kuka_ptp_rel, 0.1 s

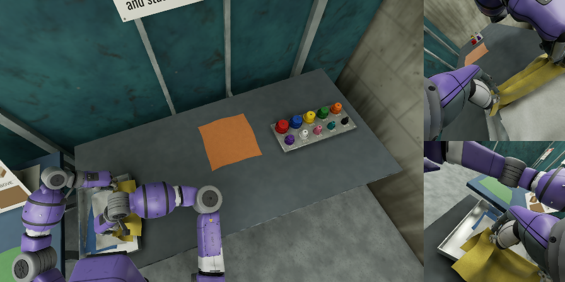R joints 137 20 -70 104 105 -73 -3, 440 94 91, 0 0 -100, 0 100 0, 0, tips 18 47 121, 23 60 125, 5 52 125, -10 43 55. L joints 137 31 -71 67 116 -89 -49, 608 92 92, 0 -1 -100, 1 100 -1, 0, tips 19 -45 121, 23 -59 124, 3 -46 123, -10 -43 56. Torso joints 189. Base. Camera 206 -297 989, 46 -7 -88, -30 -95 -8

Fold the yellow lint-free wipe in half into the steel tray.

R: PTP_REL {A1 -0.21, A2 -0.72, A3 -0.32, A4 -0.37, A5 -0.55, A6 0.32, A7 0.17}
L: PTP_REL {A1 -0.46, A2 0.67, A3 0.13, A4 0.36, A5 -0.08, A6 -0.02, A7 -0.43}
